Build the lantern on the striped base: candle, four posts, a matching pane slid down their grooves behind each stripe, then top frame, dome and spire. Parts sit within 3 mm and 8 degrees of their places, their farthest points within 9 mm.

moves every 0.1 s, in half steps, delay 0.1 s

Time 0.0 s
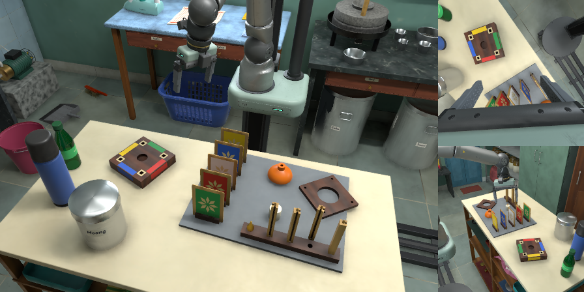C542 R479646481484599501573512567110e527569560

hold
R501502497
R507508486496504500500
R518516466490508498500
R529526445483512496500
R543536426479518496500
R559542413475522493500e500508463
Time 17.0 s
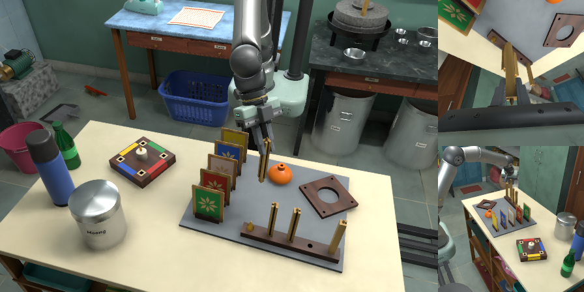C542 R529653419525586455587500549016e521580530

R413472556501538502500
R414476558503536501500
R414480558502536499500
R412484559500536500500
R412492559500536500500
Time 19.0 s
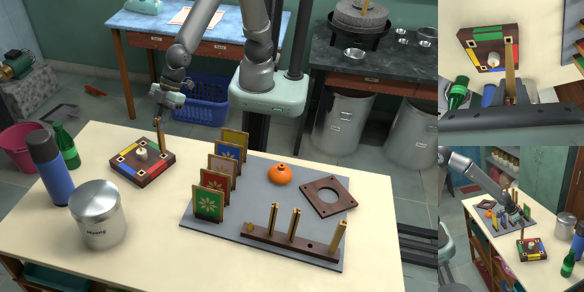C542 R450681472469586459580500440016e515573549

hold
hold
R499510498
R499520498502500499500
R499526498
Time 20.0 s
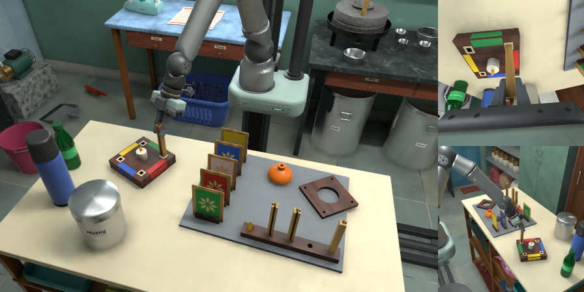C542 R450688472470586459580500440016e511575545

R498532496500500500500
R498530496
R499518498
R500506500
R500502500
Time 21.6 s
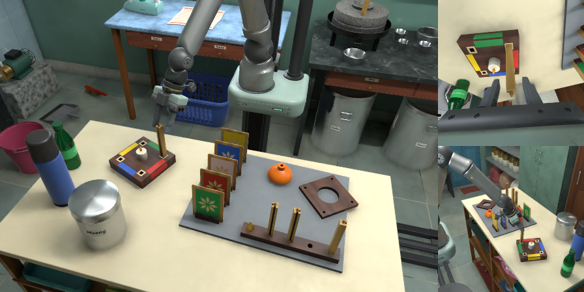C542 R452682474470586459580500440042e515573548

R554432495
R568450470500496500500
R580466452500494500500
R586480442500492500500
R590488434500492500500
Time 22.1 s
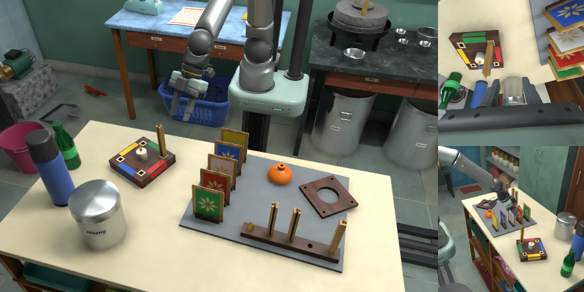C542 R471667468471586458582500443042e527569558

R590494434498494501500
R590498434498494501500
R590498434498492501500
R590502436500492500500
R590502436500492500500
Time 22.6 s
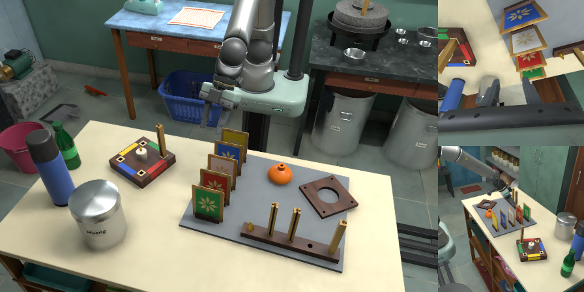C542 R495666450473585455586500449042e532570552

R590502436498492501500
R590502436497492499500
R591502438499492498500
R591502438500494500500
R591502438498494501500
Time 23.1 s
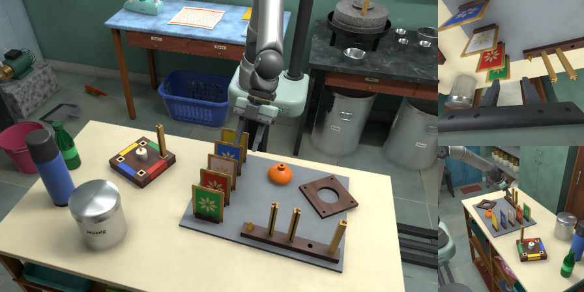C542 R521667432477585453589500455042e538573541

R591502438498492501500
R591502438498492501500
R591502438498492501500
R591502438500492500500
R590502436500492500500
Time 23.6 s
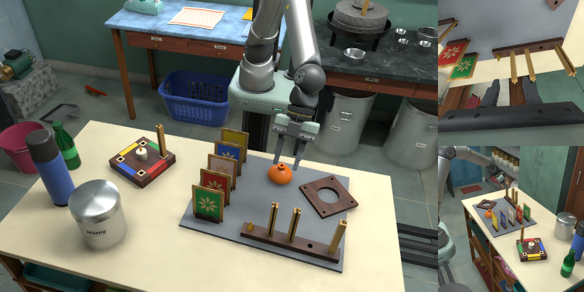C542 R546667415479585451592500461042e546580527

R590504436497492499500
R590508436497494499500
R588512435498494501500
R579520435498492501500
R562532435498492501500
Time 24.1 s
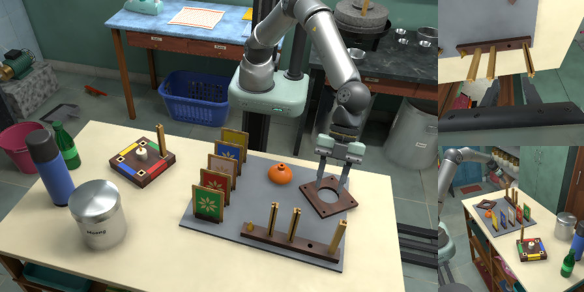C542 R571669397482584449594500467042e557593512

R540536446
R520534466
R506520484
R500508494
hold
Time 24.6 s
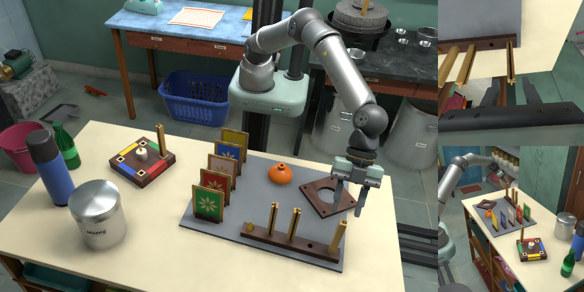C542 R579677387483584448595500470042e562607501

hold
R497514493
R496528484499498498500
R493544479
R493548477
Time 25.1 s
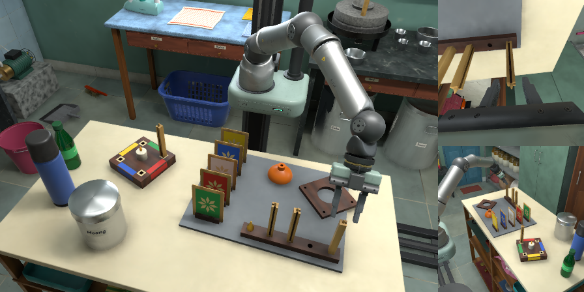C542 R578681385484584448596499470042e562609500

R495542478
R496528484
R498512494
hold
hold
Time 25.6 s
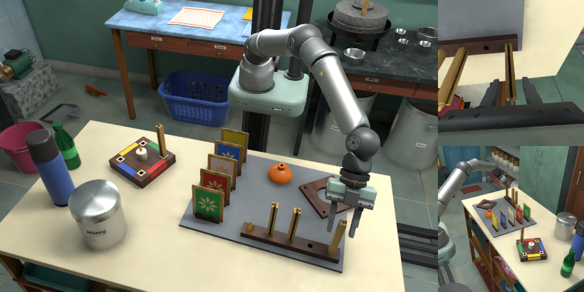C542 R577690381484584448596499471042e562616495

R500498500500500500460
R500500500500500500460
R500500500500500500460
R500500500500500500483
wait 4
R500486500
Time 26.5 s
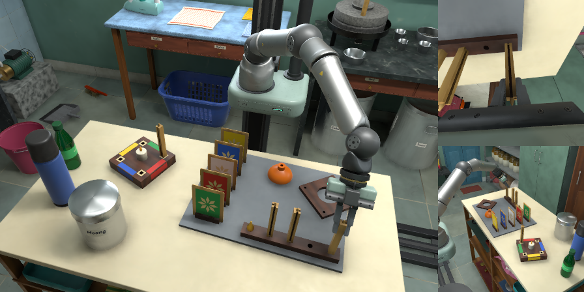C542 R577689381484584448596499471016e562616495

R498468501
R494438502
R491416504
R480402510500502500500
R472400516e474460522
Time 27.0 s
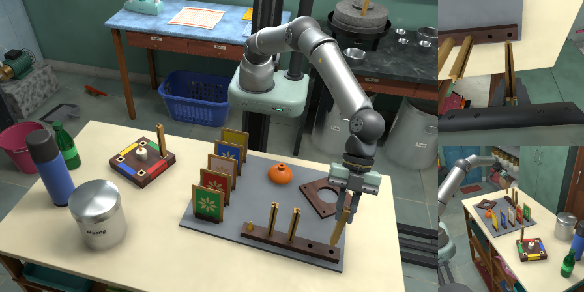C542 R575674382484584448596499470016e560612498

R461402521500502500500e468454526
R448408526500504500500
R438418532500504500500
R427432539501504502500
R418446543500506500500
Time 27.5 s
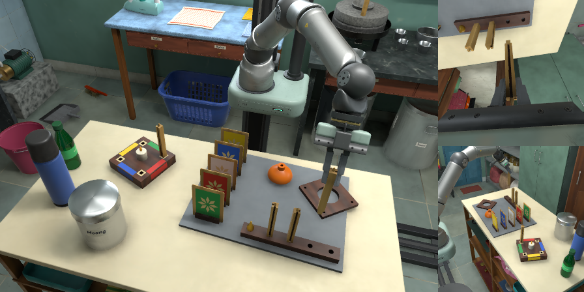C542 R561649389483584448595499468016e552598506

R411456546502506499500
R405468548502506499500
R406482550500506500500
R406490550501506502500
R402496550501506502500
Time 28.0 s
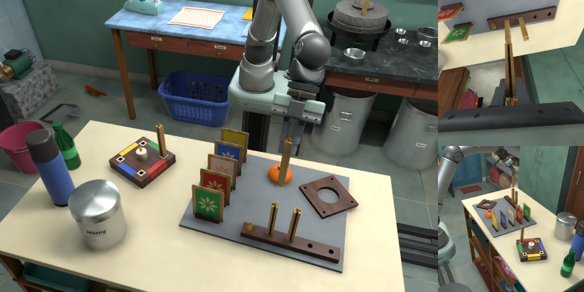C542 R536640402480584449593499463016e541584521

R402506550500506500500
R404510551500506500500
R406514550502506499500
R406520550502506499500
R404522551500506500500
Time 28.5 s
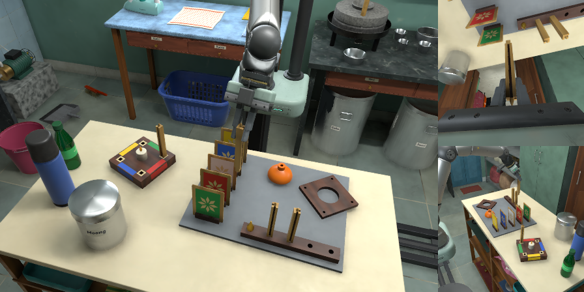C542 R509642416477584451590499457016e533577533

R404524551501506502500
R406526550500506500500
R407530547500506500500
R408530549500506500500
R408532549502506499500
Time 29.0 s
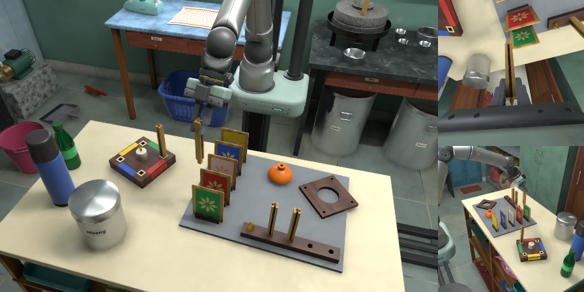C542 R483650430474584452588499452016e526574540

R408534549500506500500
R407536547501506502500
R407536547501506502500
R410536549500506500500
R410536549500506500500
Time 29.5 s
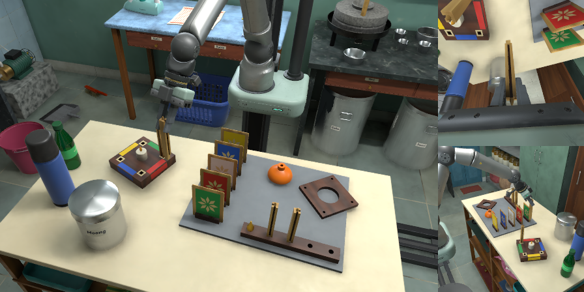C542 R457659443471584454585500448016e518575542

R410536549500506500500
R409538547500506500500
R408536549500506500500
R410538549500506500500
R411538546500506500500
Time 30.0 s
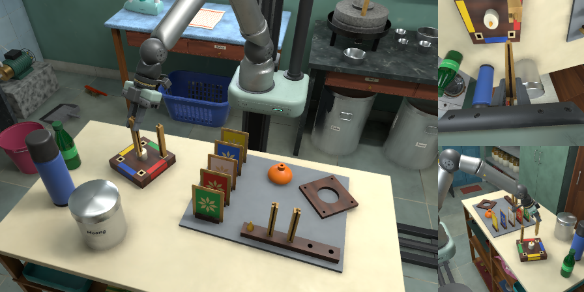C542 R432670457469584455582500443016e505578543

R416538544500506500500
R427538539
R452534526501502502500
R479528511
R494516502
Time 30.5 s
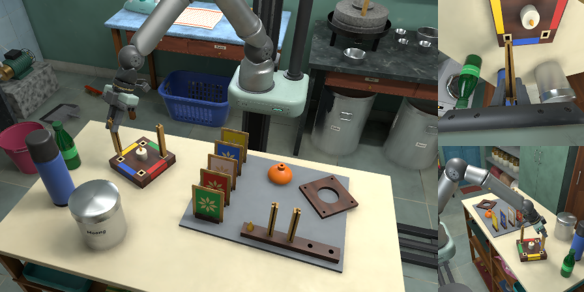C542 R414680467467584457580500440016e491584545

hold
hold
hold
R502510499499502498500
R502520499
R502524499
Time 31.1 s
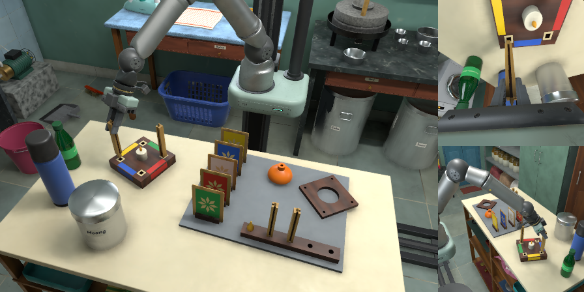C542 R413682467467584457579500439016e490586544

R500524500
R500528500
R499534498499500498500
R499538498
R501536497
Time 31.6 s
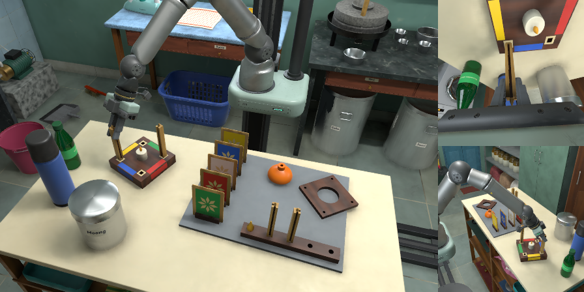C542 R413687467467584457579499439016e487588543

R501530497
hold
R501516497
R502504499
R502502499
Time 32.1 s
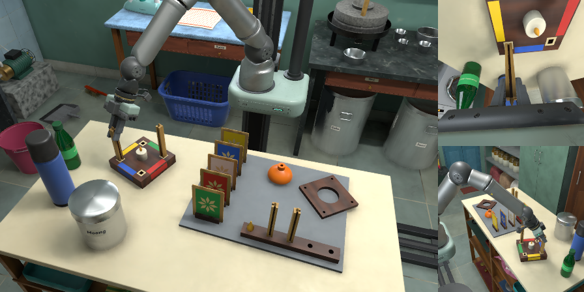C542 R413688467467584456579499439016e487588543

hold
hold
R502502499499500498522
hold
R500500500
hold
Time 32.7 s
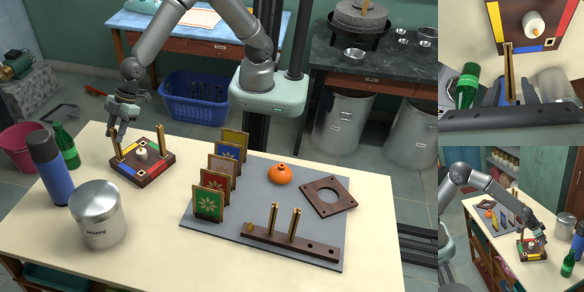C542 R414689466467584456579499439038e487588543

R502492504
R506480510
R517460519500500500504
R526436526
R540422522502498499500
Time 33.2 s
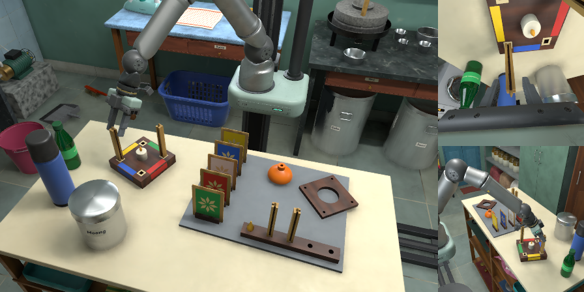C542 R416682470468584456579499439042e490585546

R552420506502496499500
R568436482500494500500
R583456461500492500500
R592474446502490499500
R595484441502490499500
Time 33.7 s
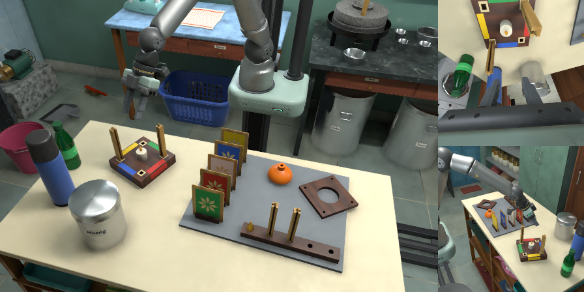C542 R434665466470584455582499443042e506575552

R593492442500490500500
R594496444500490500500
R595500443500490500500
R597500442500490500500
R595502443500490500500
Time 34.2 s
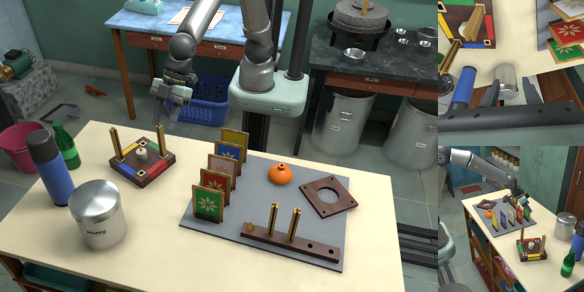C542 R458663451474584453587499451042e516573548

R595504443500490500500
R596504445502490499500
R596502445502490499500
R596502445500490500500e515508474
R598504444500488500500e516510472
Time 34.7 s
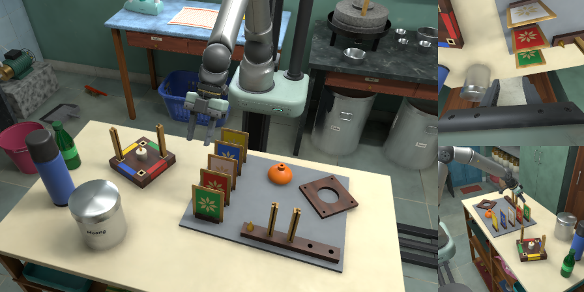C542 R485664436478585452591500459042e523574541

R597506447500490500500
R597506447500490500500
R597506447500490500500
R596508445500490500500
R595510443500490500500
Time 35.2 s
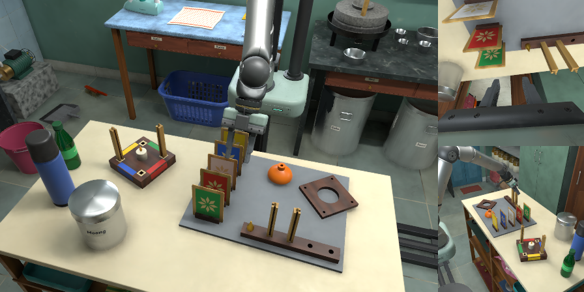C542 R512665421483585450595500468042e530578532

R593516442500490500500
R580528443500490500500
R562542442499492498500
R540544451
R519536468500498500500
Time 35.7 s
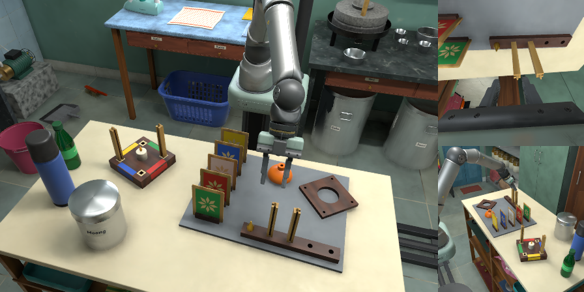C542 R536673403488585449597500477042e537586518

R506522484
R500510494
hold
hold
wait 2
R498512494500498500500
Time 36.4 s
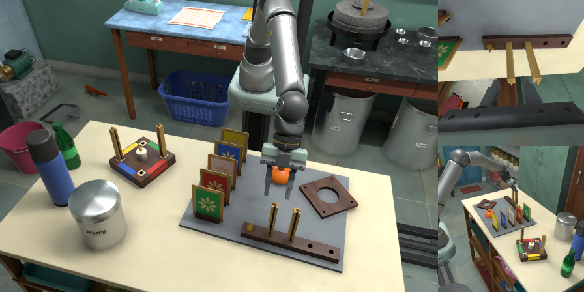C542 R538677400488585449597500477042e538591512

R496528486
R494542476
R494548474
R496540480
R496526486
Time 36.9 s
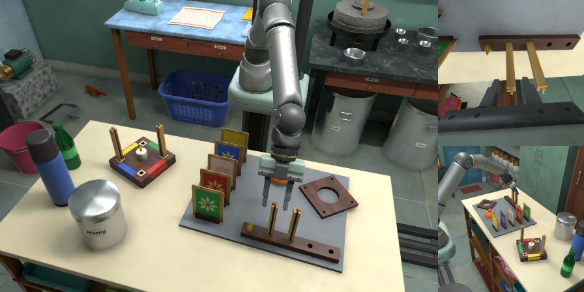C542 R537684396489585449598500478042e538596507

R500512494
R499504498
hold
R500500500498500501460
R500500500498500501460
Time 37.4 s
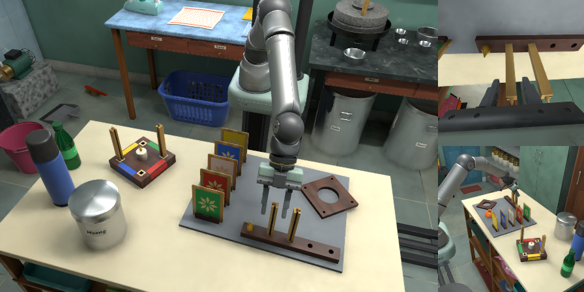C542 R536689394489585449598500478042e538598505

R500500500500500500470
hold
hold
hold
R500486500
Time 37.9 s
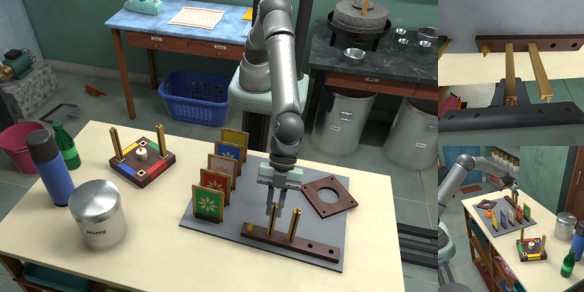C542 R536689394488585448598500478016e538598505

R498466501
R489438505500504500500
R480416510500510500500
R468404518500518500500
R455404523500524500500
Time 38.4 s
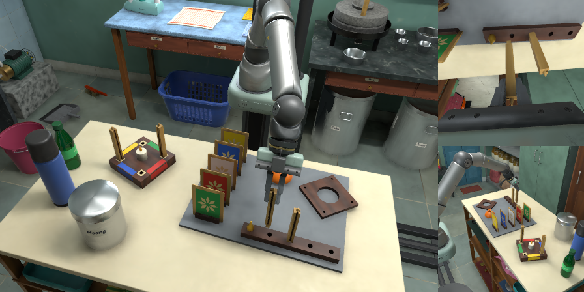C542 R533674395486585449596500473016e537594509

R445408529500530500500
R437414535500534500500
R427422539500538500500
R418432543500544500500
R412448548502548499500e492486518
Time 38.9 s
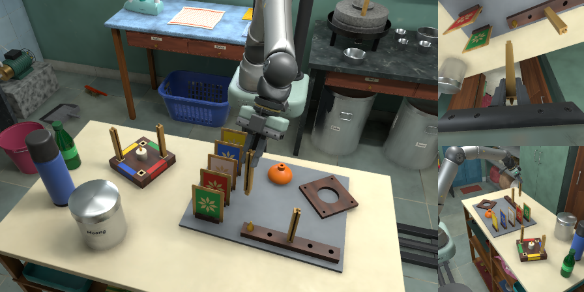C542 R516650405471585456583499444016e538585519

R405464553503552501500e489492511
R399484555501556502500
R401500559500556500500
R403516558500554500500
R404528555501552502500
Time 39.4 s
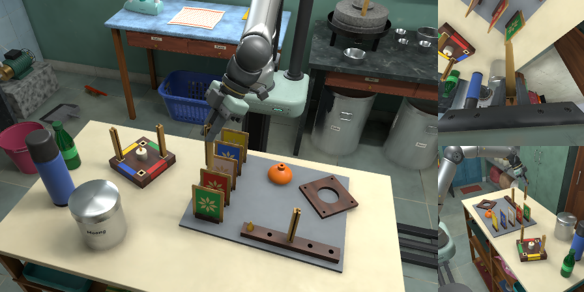C542 R489644420453585476544500410016e535583522

R408538554501552502500
R410544555500552500500
R412550554500550500500
R416554553500548500500
R418556552500548500500
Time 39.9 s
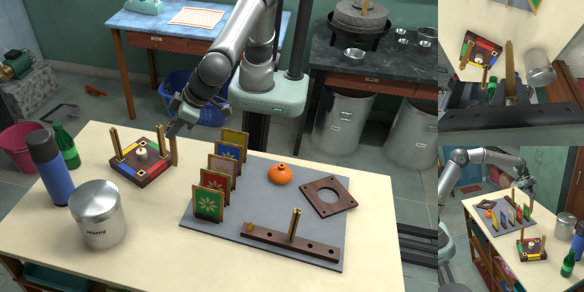C542 R464656435447585502496500400016e531587516

R418554552500548500500
R418556552500548500500
R419556551500546500500
R428556545500542500500
R438554539500536500500
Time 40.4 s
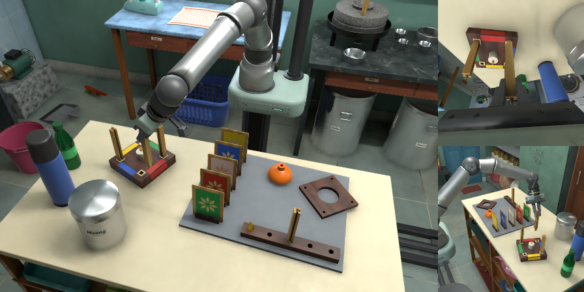C542 R441672449454585525452500412016e521598507

R462546524500524500500
R485534511500510500500
R497518503
hold
hold
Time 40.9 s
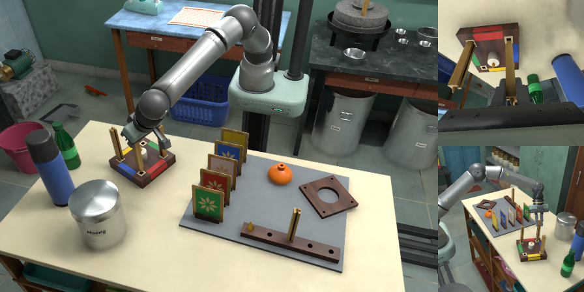C542 R434681454458585532440500420016e514606502

hold
R501510497
R501520497
R500524500
R501524502
R500528500500500500500
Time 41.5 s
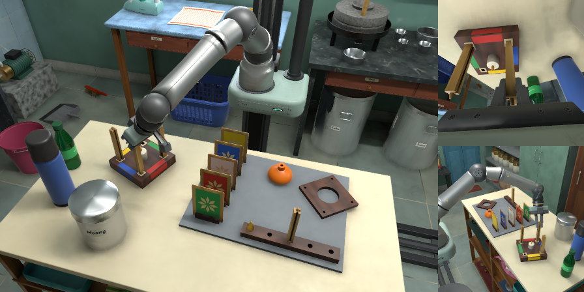C542 R434684454458585532440500420016e514607501

R499536498
R497540499
R496536502
hold
hold
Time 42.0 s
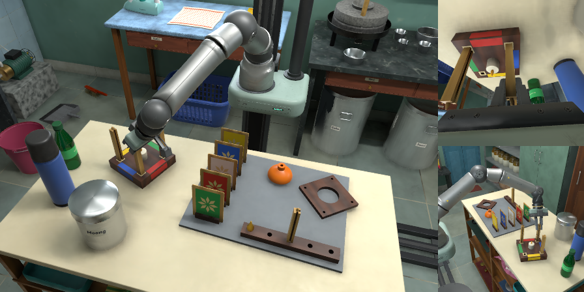C542 R434688454458585532440500420016e514609500

R500516500
R500504500
R500502500
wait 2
R500502500500500500522
hold
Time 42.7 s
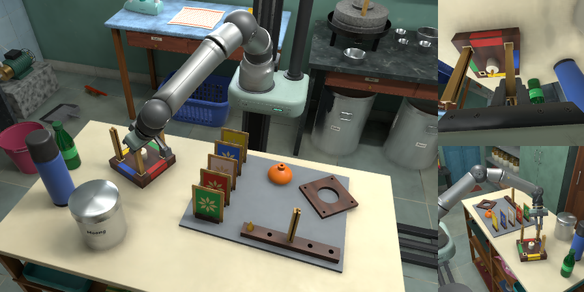C542 R434688454458585532440500420016e514608500

hold
hold
R503494497
R510482492
R521470487500498500504
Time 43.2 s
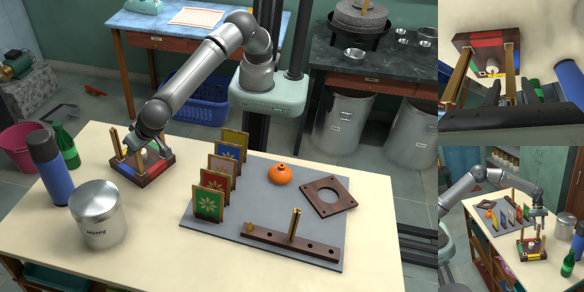C542 R434688454458585532440500420038e514608500

R531464481500496500500
R549466471500486500500
R570474460500468500500
R587478453499454498500e549454529
R593480453499448498500e546454533
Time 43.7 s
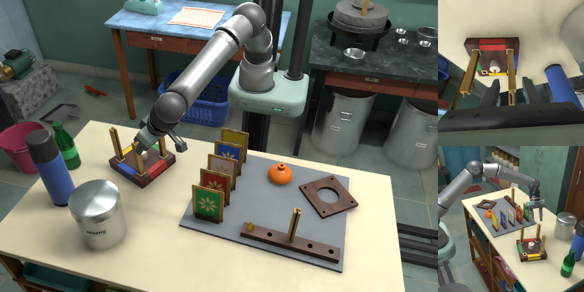C542 R443680448455585528447500415042e522603503

R595484452500446500500e548458532
R598486450500448500500
R598486448500448500500
R597486451500448500500
R599488452499446498500
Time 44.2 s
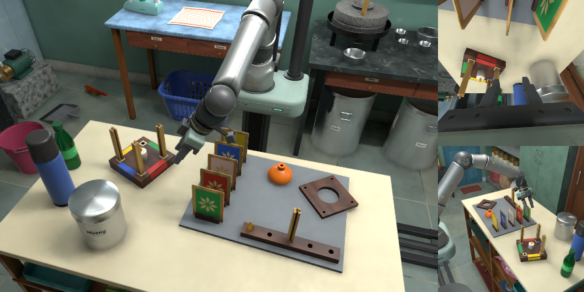C542 R472675433447585501499500400042e534592511

R599490452499446498500
R599490452500448500500
R604490452502448499500
R602492453501446497500
R602494453499446498500
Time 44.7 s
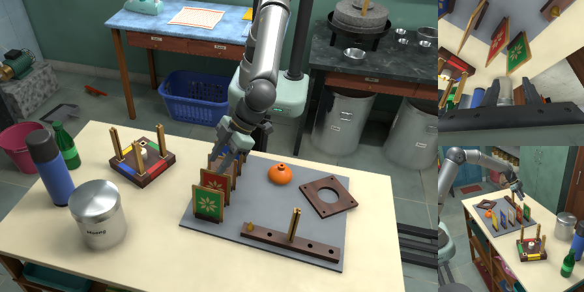C542 R500672420454585475549501413042e540587517

R604496454500446500500
R606500453500446500500
R604504454499448498500
R604506454501448497500
R600512454500448500500
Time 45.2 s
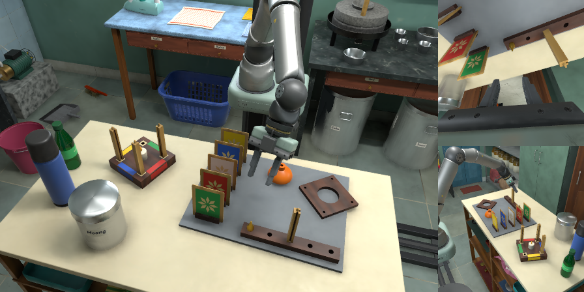C542 R526671408471586457583500444042e542587517

R590520456500452500500
R570524464499464498500
R539524475499478498500
R515518485500490500500
hold
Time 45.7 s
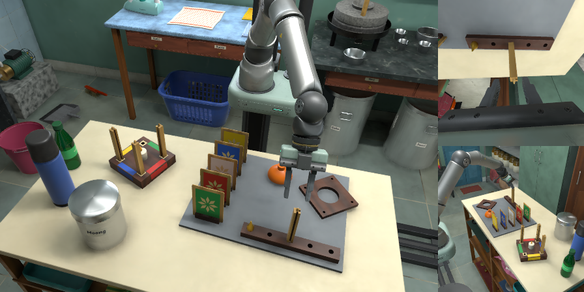C542 R550676397491586450598500483042e540593509

hold
hold
hold
R498514494
R496528486
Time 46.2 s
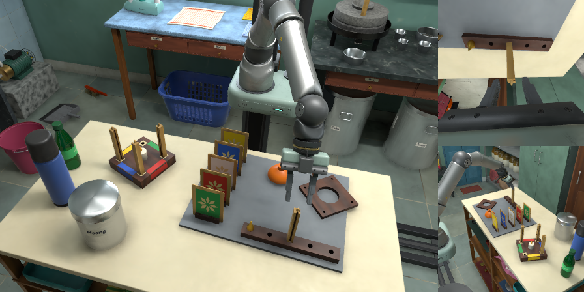C542 R551677396492586449599500485042e540594509

R497544477
R496548476499500498500
R498540479
R498526486
R500514494
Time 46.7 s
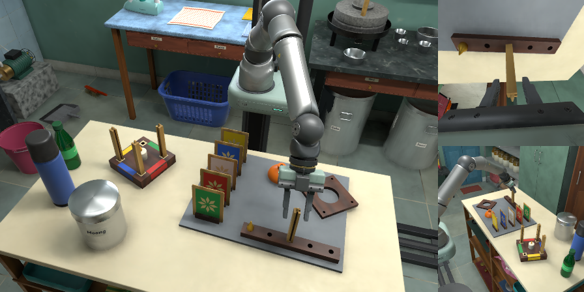C542 R550688390493586449599499485042e540601502

hold
hold
R500500500500500500460
R500500500500500500460
R500500500500500500464
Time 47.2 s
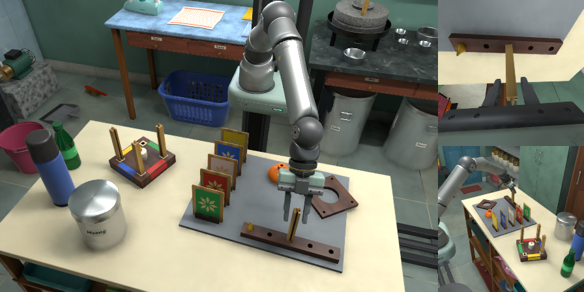C542 R550689390493586449599499485021e541602501

hold
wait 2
R500486500
R498468501
R492444506e484478518
R484424513502502499500e479468528
